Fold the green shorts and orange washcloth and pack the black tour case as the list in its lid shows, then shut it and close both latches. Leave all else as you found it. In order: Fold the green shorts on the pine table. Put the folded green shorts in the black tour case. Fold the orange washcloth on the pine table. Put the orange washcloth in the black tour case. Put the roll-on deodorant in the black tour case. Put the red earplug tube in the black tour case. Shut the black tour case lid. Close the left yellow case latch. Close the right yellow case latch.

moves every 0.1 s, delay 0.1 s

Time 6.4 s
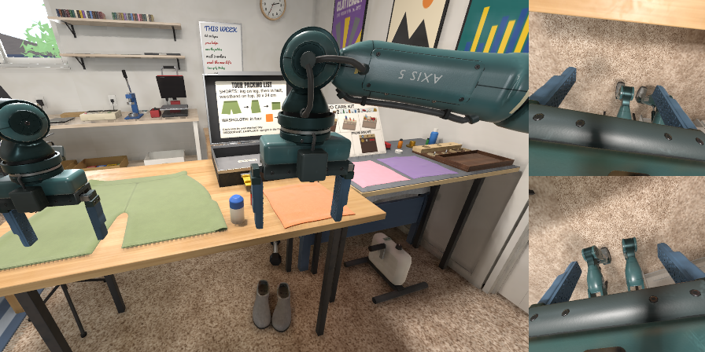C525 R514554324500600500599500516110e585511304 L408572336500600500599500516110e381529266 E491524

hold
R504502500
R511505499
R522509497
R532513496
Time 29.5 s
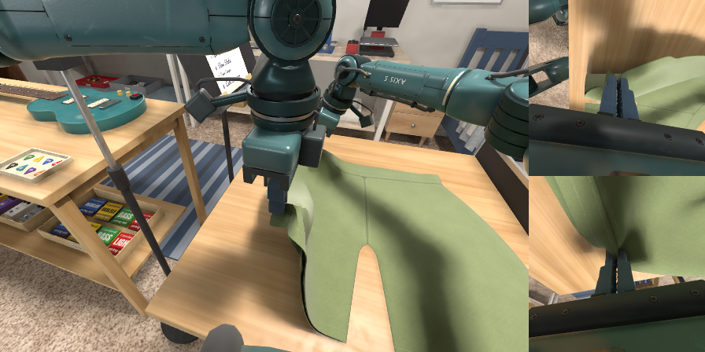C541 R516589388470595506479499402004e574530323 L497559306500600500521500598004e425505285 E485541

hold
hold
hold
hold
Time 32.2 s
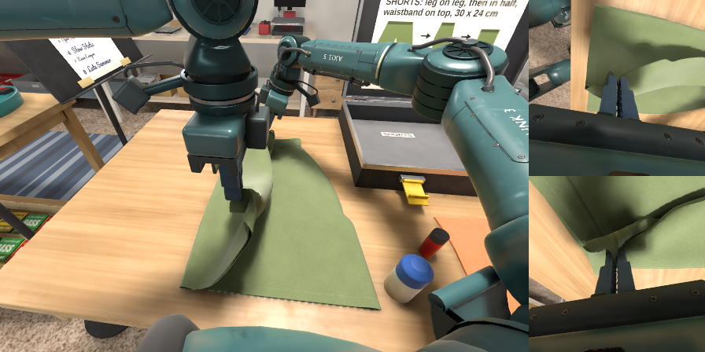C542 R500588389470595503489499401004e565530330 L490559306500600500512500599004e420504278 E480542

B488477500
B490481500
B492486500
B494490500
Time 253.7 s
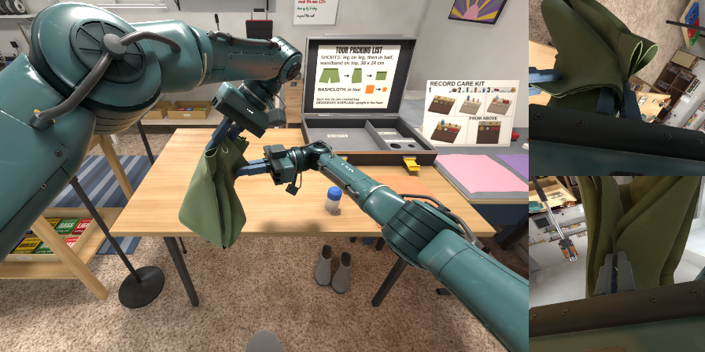C538 R483586362403503474526500403004e560572306 L473564352437574477430433475008e464515303 E500538

hold
hold
hold
hold
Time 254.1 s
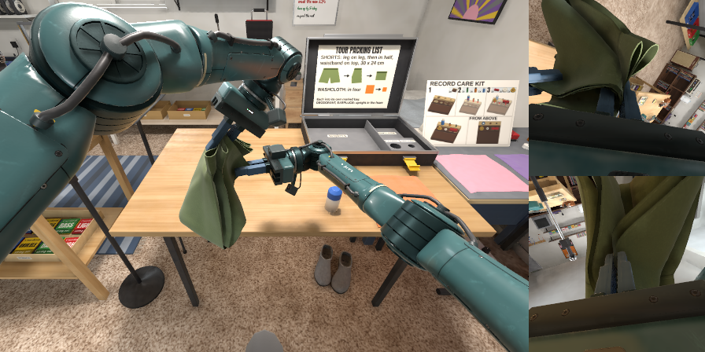C538 R483586362403503474526500403004e559572306 L473564352437574477430433475008e464515303 E500538

hold
hold
hold
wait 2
R501499500500501498500 L500500500501498500500
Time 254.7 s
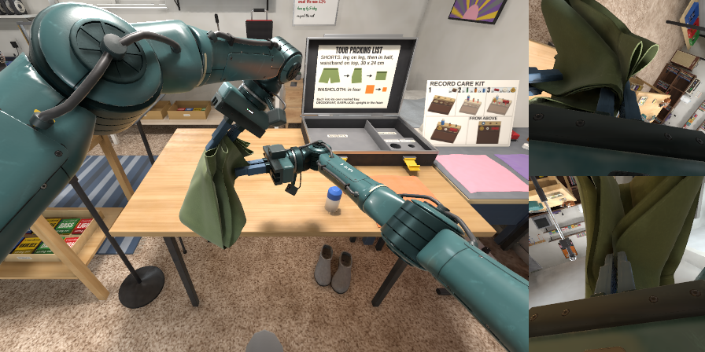C538 R483586362403503474526500403004e559572306 L473564352437574477430433475008e464515303 E500538

R502498500501501497500 L499500500503495498500
R505497500502502496500 L499500500505492496500e487497501
R505495501503503494500 L498499500507490496500
R506495501503503493500 L498500500507489495500
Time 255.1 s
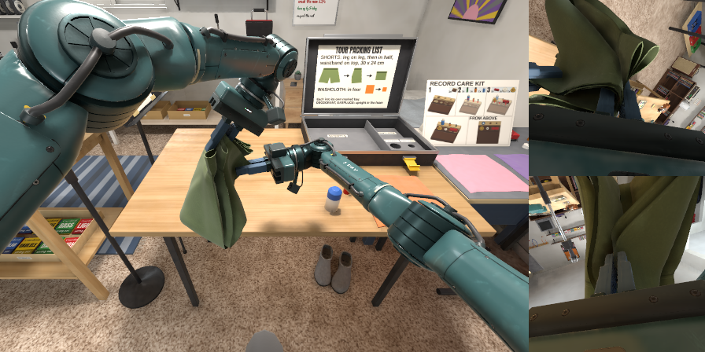C538 R484585362403507476524500403004e563572306 L472565352441578477430437467008e462514304 E500538

R506494501503503494500 L498500500508489495500
R505495500503503494500 L498500500508489495500
R505494500502503494500 L498500501508489495500
R505494500502503493500 L498500501508489494500
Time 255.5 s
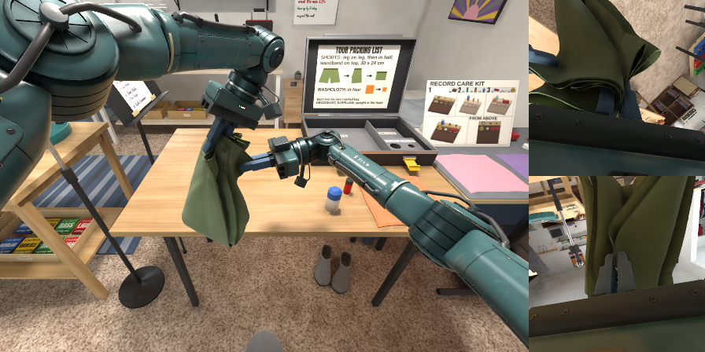C538 R486583362403518481520503402004e571571305 L471565352451584477432447450008e455511304 E500538

R505494500503503493500 L498500501508489494500
R505494500503503494500 L499500501508489494500
R505493500503503494500 L499500501508488495500
R505493499503503494500 L498500501508488495500
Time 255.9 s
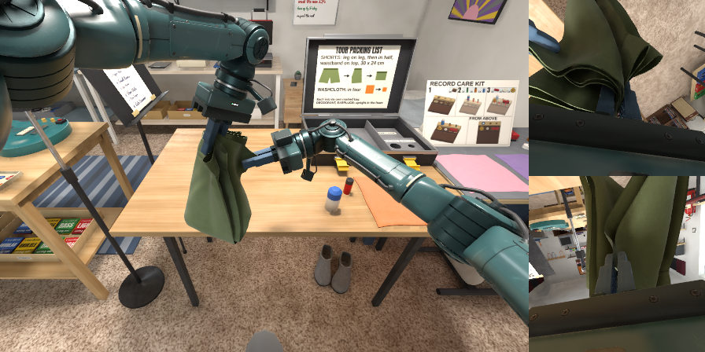C538 R488580362405528486516505401004e577568305 L471565353462591481437460433008e448507303 E500538

R504492499503503494500 L498500501508489494500e479495497
R504493499503503494500 L498499500508489494500
R504493499503503493500e512485500 L498500500508489494500
R504492499502503493500 L499500501508489494500
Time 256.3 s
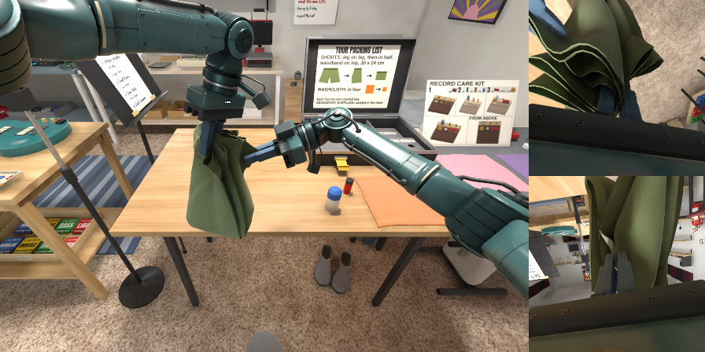C538 R490577362407537492512508401004e582564305 L470566353472595486447473420008e439505301 E500538

R504492498502503494500 L498500501508489495500e480498496
R503493498503503494500 L498500501508489495500
R503494498503503493500 L498500501508489494500
R503493497503503493500 L498499501508489494500
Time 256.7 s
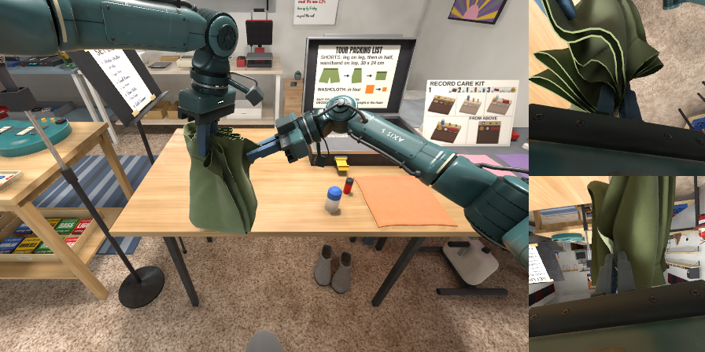C538 R492574361411546498508511401004e586558305 L469566353482598494459487410008e431503299 E500538

R502494496503503494500 L498500501508489494500
R502495496503504494500 L498500501508489494500
R502495495503504494500 L498500501508489495500
R502495493502503493500 L498500500508489495500
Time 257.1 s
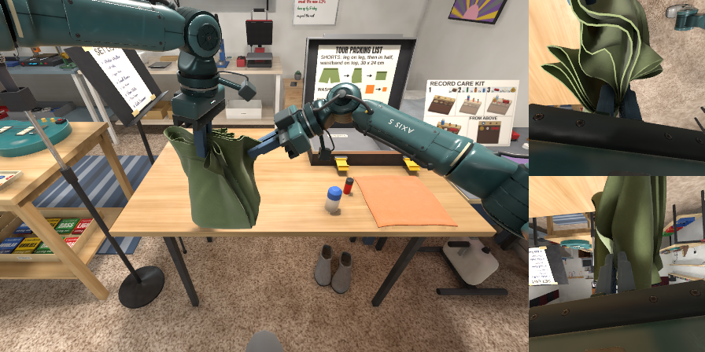C538 R493571360416554505504515401004e590553304 L468566354491600503474501404008e424501296 E500538

R502494492502503493500 L498500500508489494500
R501495492503503493500 L498500501508489494500
R500496492503503494500 L498499501508489494500
R500497493502502495500 L499499501506491496500
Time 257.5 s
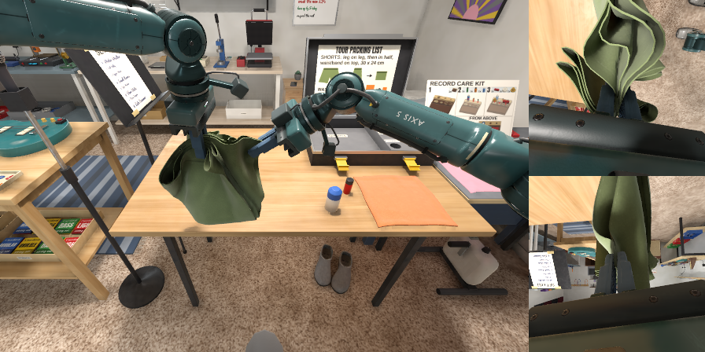C538 R493569357422562511501519402004e592547304 L467567354497599514490514401008e418500293 E500538

R500497495501501496500 L499500500504494497500e491502498
R500499497 L500500500503497499500
hold
L500499500
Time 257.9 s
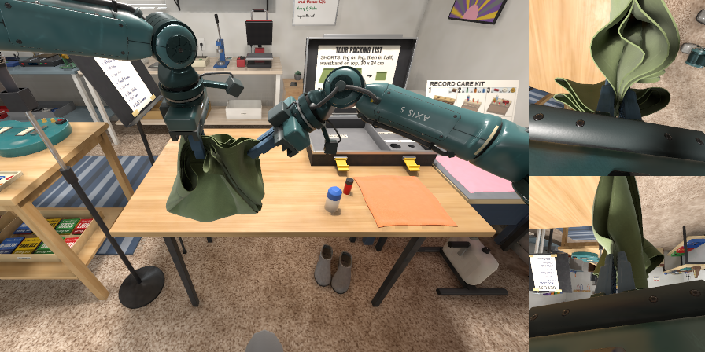C538 R493568355426566514500521402004e593544303 L467567354500598521500521402008e414500291 E500538

hold
hold
hold
hold
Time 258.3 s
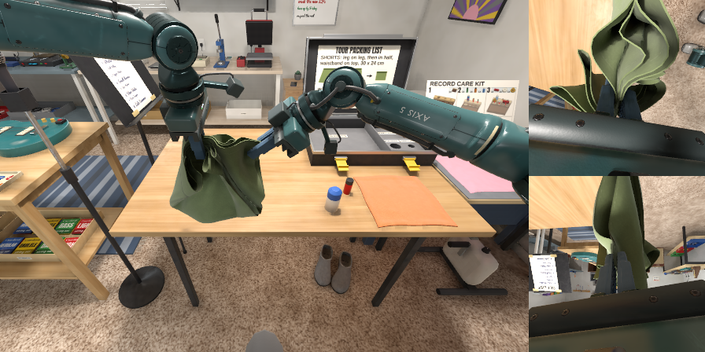C538 R493568355426566513500520402004e593544303 L467567354500598521500521402008e414500291 E500538

hold
R500499500501501500500
hold
R500500500500500500500
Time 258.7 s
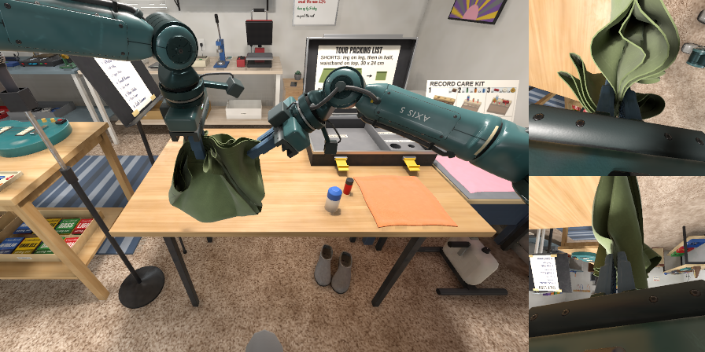C538 R493568355426566514500521402004e593544303 L467567354500598521500521402008e414500291 E500538

hold
hold
hold
hold
